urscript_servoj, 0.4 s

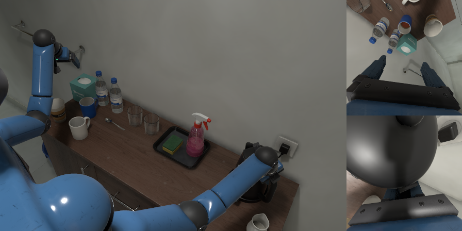R joints 19 46 59 0 -77 102, 748 -449 159, 45 -15 -88, 75 -48 46, 28. L joints 29 48 95 0 -110 6, 634 527 365, 48 27 -84, -57 82 -6, 94. Torso joints 670. Camera -27 -468 1059, 63 39 -67, 55 -83 4
servoj([0.3373, 0.8005, 1.0367, 0.0029, -1.3448, 1.7728]) # right
rq_move(178) # right
servoj([0.5130, 0.8382, 1.6621, -0.0004, -1.9212, 0.1106]) # left
rq_move(0) # left
set_torso([0.670])

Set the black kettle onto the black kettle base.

servoj([0.3248, 0.8247, 0.9800, -0.0083, -1.3211, 1.7830]) # right
rq_move(118) # right
servoj([0.5121, 0.8398, 1.6548, -0.0012, -1.9168, 0.1107]) # left
